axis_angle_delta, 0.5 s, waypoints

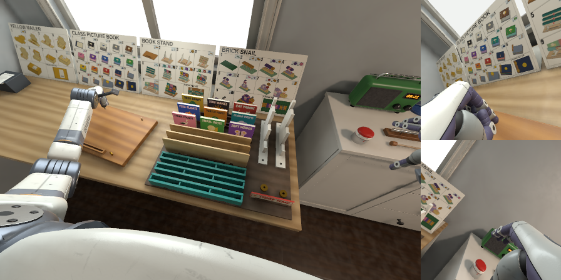R 501 -405 288, 53 0 -85, 85 0 53, 96, tips 15 -12 123, 21 106 124, 4 106 125, -13 107 122, -28 104 102. L 634 675 98, 24 19 -95, -75 -59 -31, 0, tips 21 -44 82, 17 -48 125, 6 -44 75, -10 -40 66, -22 -39 60. Base. Head 14 53. Camera 122 18 661, 59 15 -80, 24 -97 0

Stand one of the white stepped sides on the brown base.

right position: 0.0 0.0 0.0; rotation: -0.85 0.44 0.29 0.1; thumb: 0.0 0.0 0.0; index: 0.0 0.0 0.0; middle: 0.0 0.0 0.0; ring: 0.0 0.0 0.0; little: 0.0 0.0 0.0
left position: 0.0 0.0 0.0; gripper: 9.6; thumb: -0.5 5.5 4.2; index: 0.7 -5.8 0.0; middle: 0.0 -5.7 5.1; ring: 0.0 0.0 0.0; little: 0.0 0.0 0.1
base: 0.0 0.0 0.0
